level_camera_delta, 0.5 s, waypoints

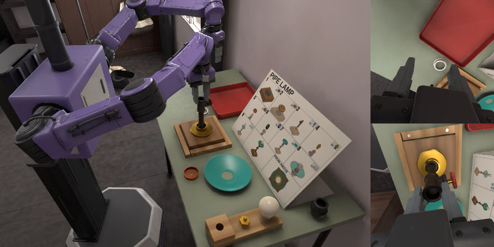R 31 581 826, 0 100 0, 94 0 33, 32. L 97 553 1106, 0 100 0, 65 0 -76, 59. Base. Camera 1545, -3 65 76, 100 5 0

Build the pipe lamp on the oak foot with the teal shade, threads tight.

R499500501500642500468 L501501500 B500500500
